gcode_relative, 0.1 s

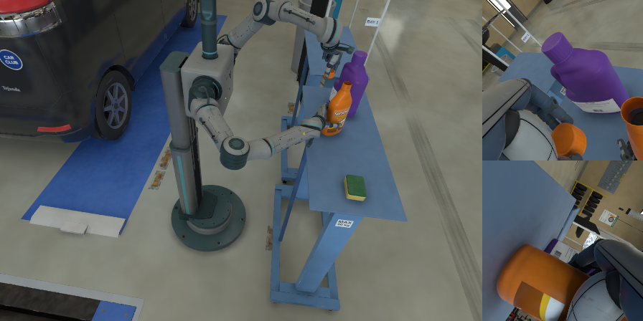R 617 -36 1066, 86 43 -27, -45 89 -2, 56, tips 15 13 122, 21 84 123, 4 85 123, -12 85 119, -29 101 98. L 549 15 1259, 0 0 -100, -40 -92 0, 32, tips 14 -20 122, 24 -67 123, 6 -68 123, -8 -28 64, -17 -31 57. Camera 373 -1104 1845, -10 68 -73, 98 19 4

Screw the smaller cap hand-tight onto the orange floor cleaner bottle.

T1 G91 G1 X-11.1 Y7.6 Z0.0 A0.0 B0.0 C0.0 S41.0
T2 G91 G1 X-1.0 Y1.1 Z7.3 A0.2 B0.0 C2.1 S17.0
